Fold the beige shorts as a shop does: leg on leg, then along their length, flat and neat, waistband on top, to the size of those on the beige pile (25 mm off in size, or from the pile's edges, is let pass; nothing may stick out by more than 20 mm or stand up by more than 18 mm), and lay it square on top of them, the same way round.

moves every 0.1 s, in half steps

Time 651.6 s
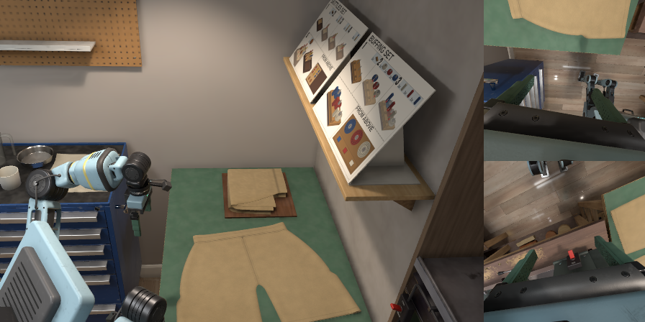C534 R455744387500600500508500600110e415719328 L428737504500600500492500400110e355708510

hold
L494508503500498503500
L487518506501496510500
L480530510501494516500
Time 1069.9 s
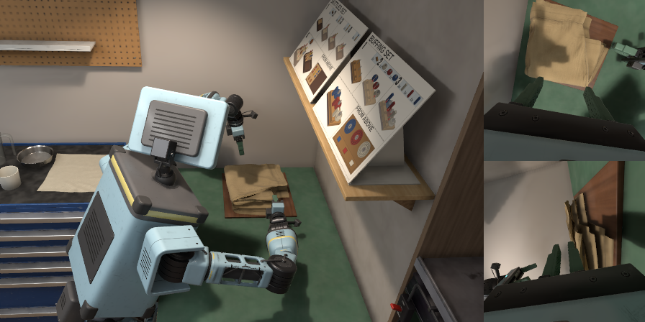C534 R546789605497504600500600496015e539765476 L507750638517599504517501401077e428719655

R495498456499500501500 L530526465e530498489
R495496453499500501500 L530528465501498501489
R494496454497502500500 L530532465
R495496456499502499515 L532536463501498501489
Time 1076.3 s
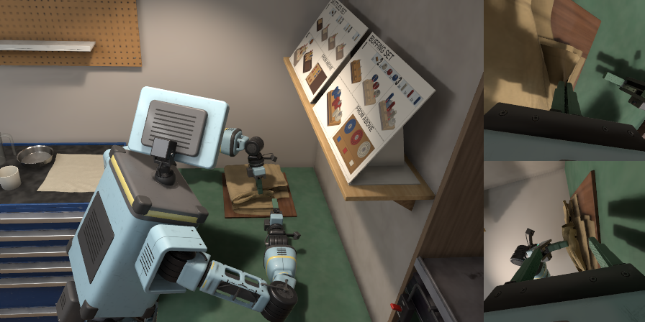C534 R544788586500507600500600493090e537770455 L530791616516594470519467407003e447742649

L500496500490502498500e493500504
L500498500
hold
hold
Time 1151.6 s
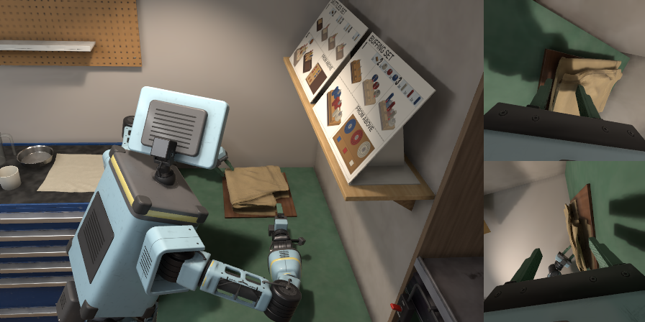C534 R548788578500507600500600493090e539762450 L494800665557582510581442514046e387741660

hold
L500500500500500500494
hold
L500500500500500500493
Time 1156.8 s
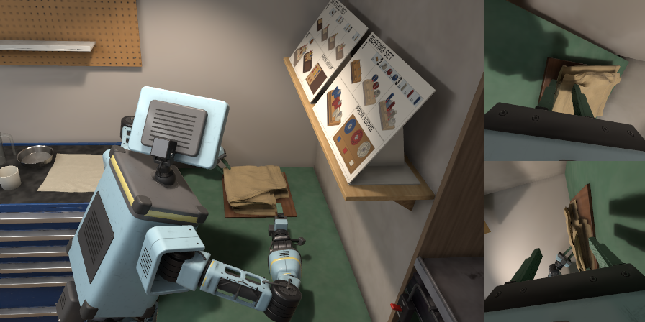C534 R548788578500507600500600493090e539762450 L491799668556582510581443514030e385741660

L500500500499502499512
hold
L499500501500500500504
L496494498
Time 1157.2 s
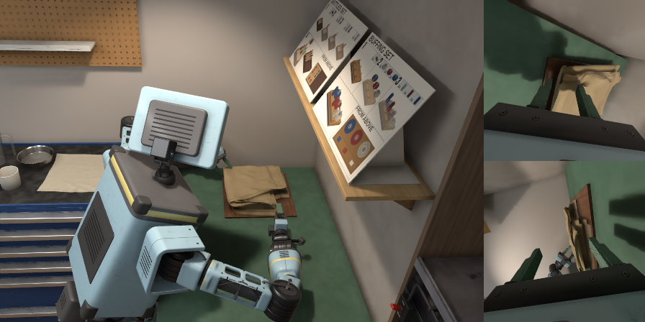C534 R548788578500507600500600493090e539762450 L491799668557582509581442514046e385741660

L492490500
L487484498500500503500
L487480498
L490478498500500506500
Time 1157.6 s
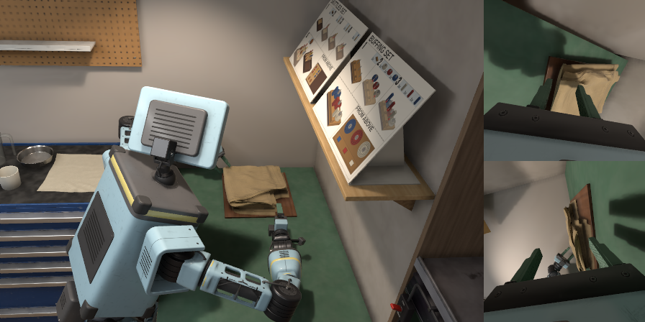C534 R548788578500507600500600493090e539762450 L489796668556582509581443514046e383740659

L496474498500498508500
L499472496498500510500
L499474496498500513500
L500474497498500515500
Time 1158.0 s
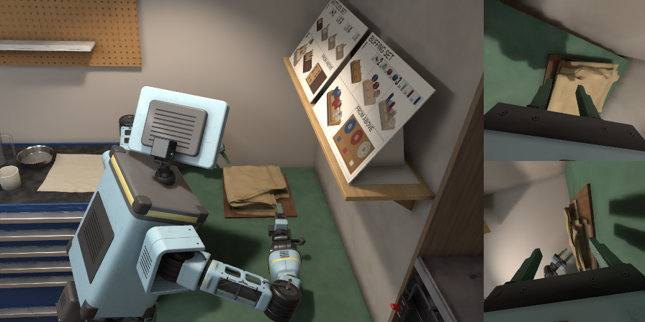C534 R548788578500507600500600493090e539762450 L488791667551586509585449514046e385739660

L502474496498500515500
L502480496498500513500
L502484496498500510500
L499492499
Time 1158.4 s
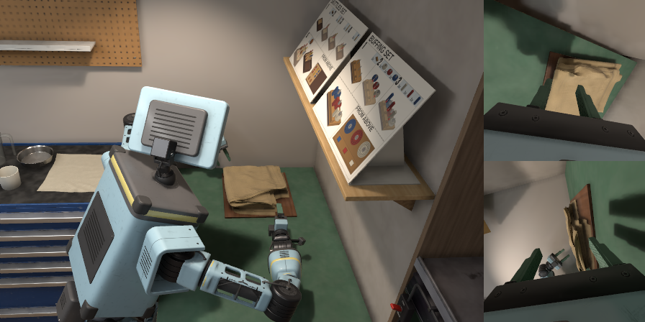C534 R548788578500507600500600493090e539762450 L488786666541591507590458515046e389737661

hold
L500500500
hold
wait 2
L506496495503506503500
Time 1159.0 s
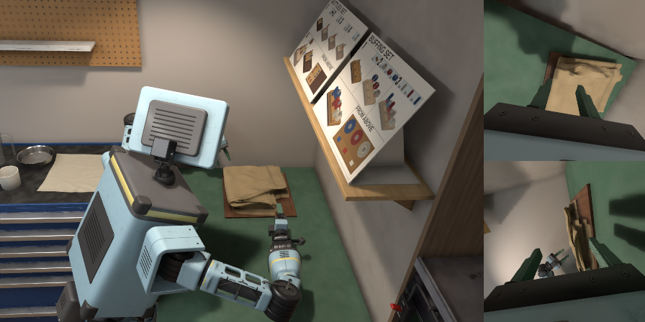C534 R548788578500507600500600493090e539762450 L488785666540591507590459515046e390737661

L511490488507516507500
L515486481508520509500
L517484480508520509500e528486504
L518484478508522509500e531482504
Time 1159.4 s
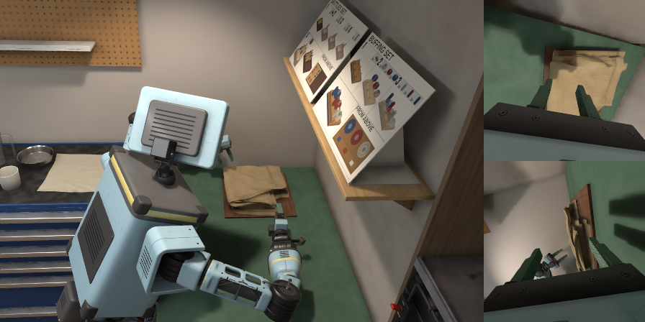C534 R548788578500507600500600493090e539762450 L491783662536593506593464501046e395735661

L521482473508524509500
L524484470509524510500
L526482469509524510500
L527484467509526510500
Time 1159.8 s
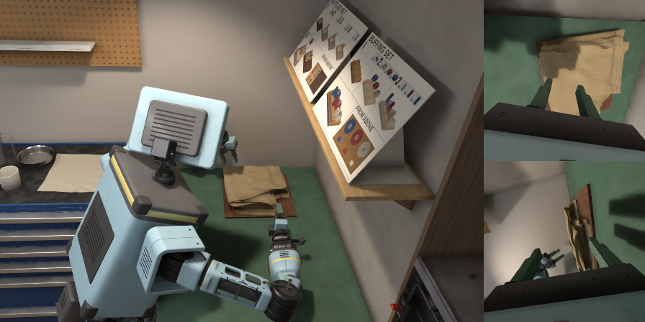C534 R548788578500507600500600493090e539762450 L497778655530595506594472479046e404732661

L529488463509526510500
L530494462509526510500
L532496460511528509500
L533498456512528511500e557482489
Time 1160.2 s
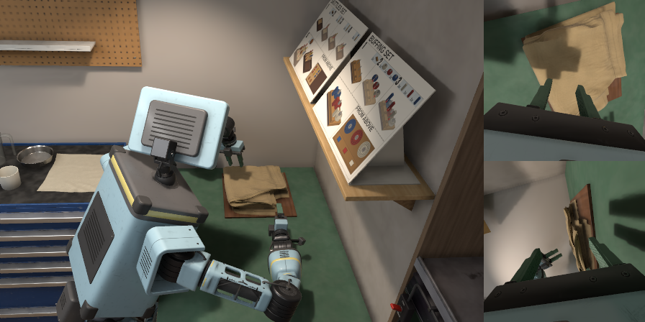C534 R548788578500507600500600493090e539762450 L504777646524597508589481458046e415730660

L533500453511530512500e560480486
L535502452511530512500
L536504451511528512500
L536506451511528512500
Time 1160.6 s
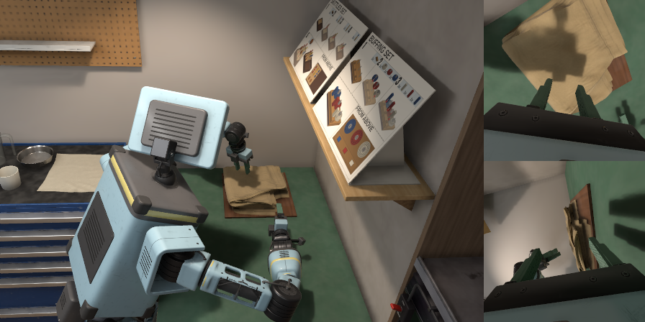C534 R548788578500507600500600493090e539762450 L512778636517598511578494438046e429726656

L536504454509528510500
L536504454509528510500
L535504452511528512500
L532506455511528512500e558488466
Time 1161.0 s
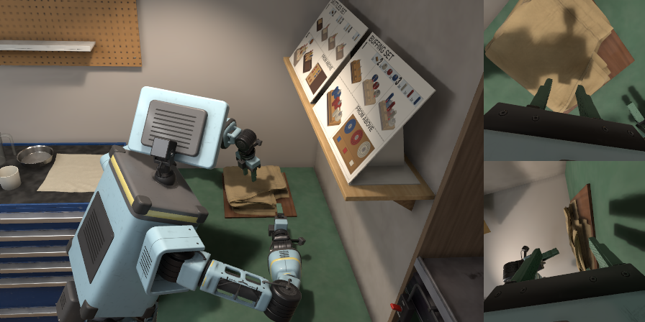C534 R548788578500507600500600493090e539762450 L519778625512598516563505422046e442725650

L532506458509528510500e551490467
L530506462511526509500e550492466
L529508463511526509500
L527512467508524509500
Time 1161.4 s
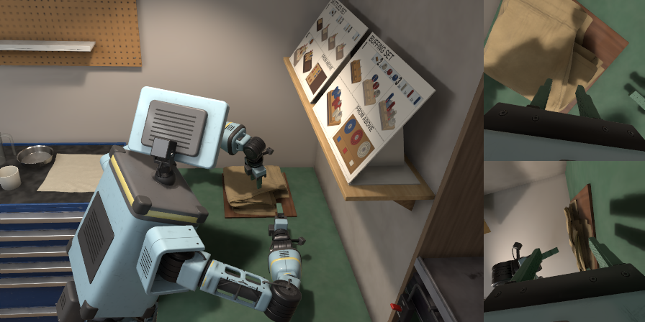C534 R548787578500507600500600493090e539762450 L526780617508597521545515412046e453723643

L526518469508524509500
L524520473508522509500
L521522476508522509500
L518522478507520507500
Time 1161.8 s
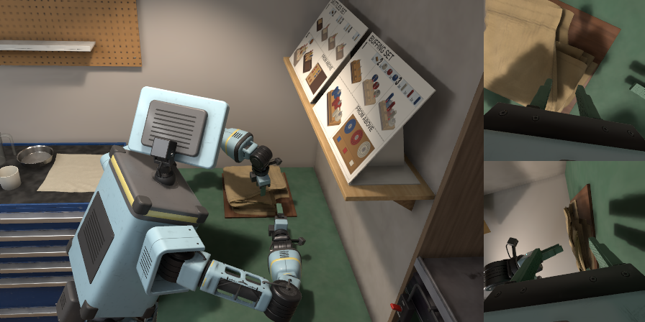C534 R548788578500507600500600493090e539762450 L531785611505597525528523407046e461725636

L517520480505518506500
L514516482506510503500
L512514486
L506508492500500500500
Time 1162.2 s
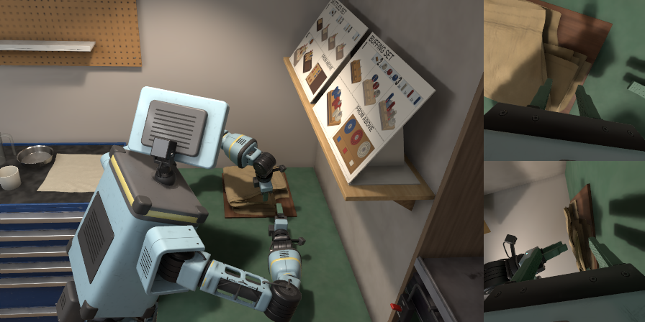C534 R548788578500507600500600493090e539762450 L534788608505596528522526406046e466727632

hold
L500500500
hold
hold
L500504503
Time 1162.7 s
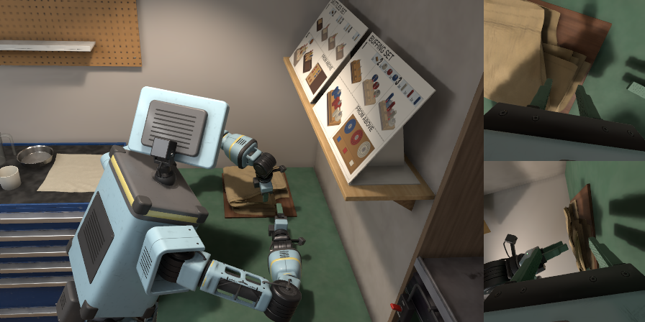C534 R548788578500507600500600493090e539762450 L534788608505596528522526406046e466727632

L501508504500500500496
L501514507
L502518509
L501522510e497502503
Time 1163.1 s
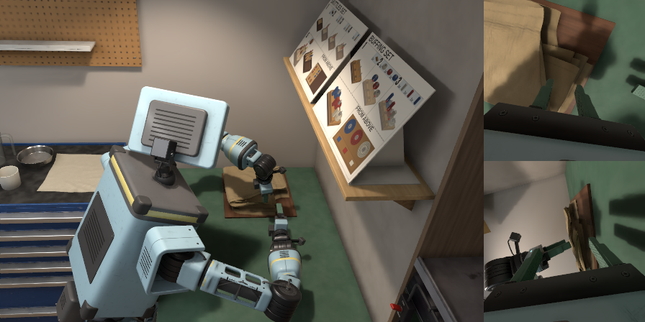C534 R548788578500507600500600493090e539762450 L534792609505596528522526406042e466729632

Re500498500 L501524507e499504501
L501524504
L500528503
L501520504
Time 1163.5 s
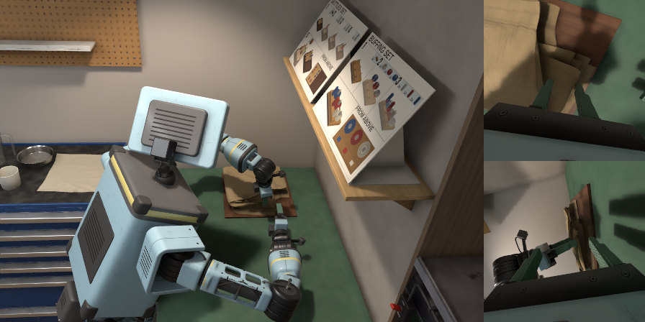C534 R548787578500507600500600493090e539762450 L534797610505596528522526406042e466731632

L500520503
L501516501
L501512501
L500506500
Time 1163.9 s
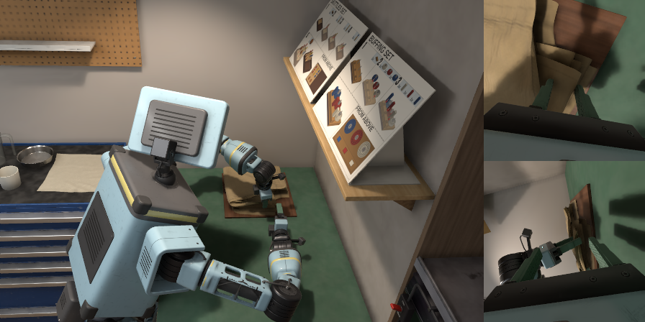C534 R548788578500507600500600493090e539762450 L534800611505596528522526406042e466733632

hold
L500500500500500500494
hold
hold
hold
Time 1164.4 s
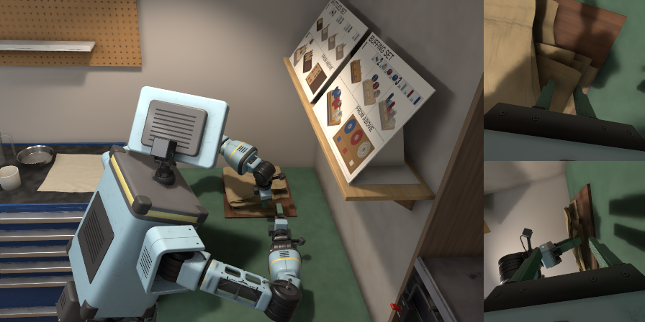C534 R548788578500507600500600493090e539762450 L534800611505596528522526406036e466733632

L499500499500500500490
L500500500500500500490
L500500500500500500503
hold
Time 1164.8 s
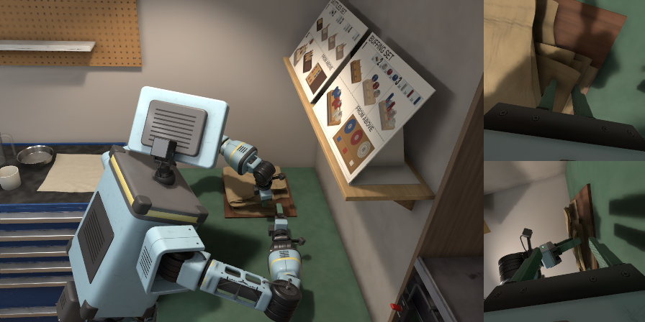C534 R548788578500507600500600493090e539762450 L534800611505596528522526406029e466733632

L500500500500500500490
L500500500500500500490
hold
L500500500500500500503
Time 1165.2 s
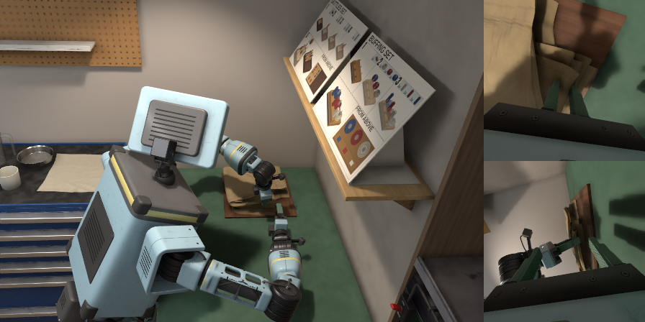C534 R548788578500507600500600493090e539762450 L534800611505596528522526406019e466733632

L500500500500500500495
hold
hold
hold
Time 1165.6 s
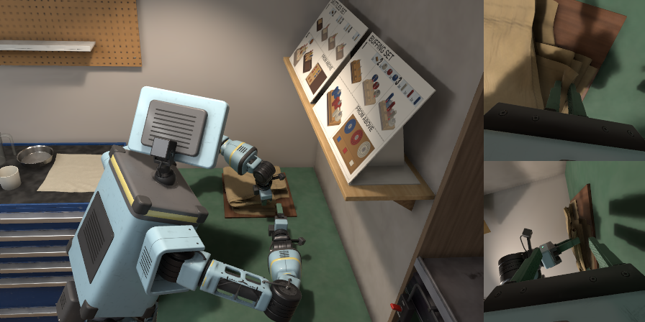C534 R548788578500507600500600493090e539762450 L534800611505596528522526406014e466733632

L500500500500500500493
L500500500500500500493
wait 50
L500502500
L501500499
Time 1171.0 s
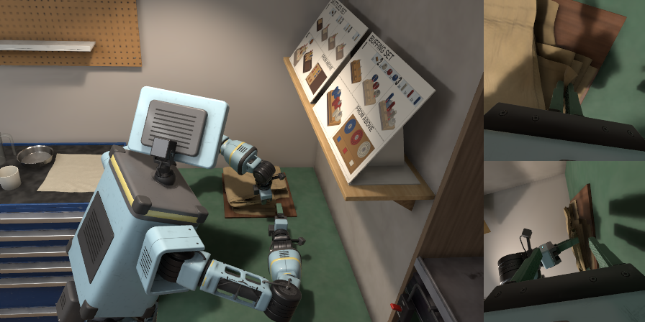C534 R548788578500507600500600493090e539762450 L534800611505596528522526406006e466733632

L503498500
L506498500
L507498502
L507498502
